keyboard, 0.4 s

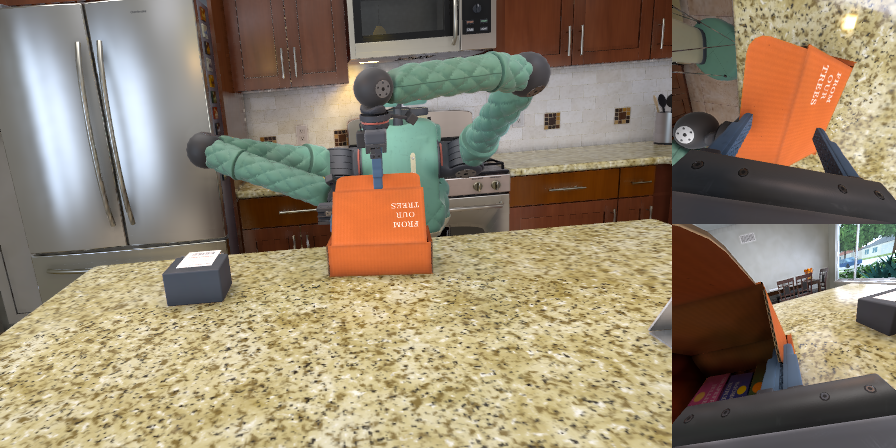R -24 296 1150, -11 13 -99, -99 0 11, 2. L 88 181 1143, 1 99 14, -11 14 -98, 84. Base. Camera 1307, -2 24 97, 100 8 0

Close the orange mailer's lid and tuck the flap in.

R> a1 x2 L> a2 f39 s7 x4
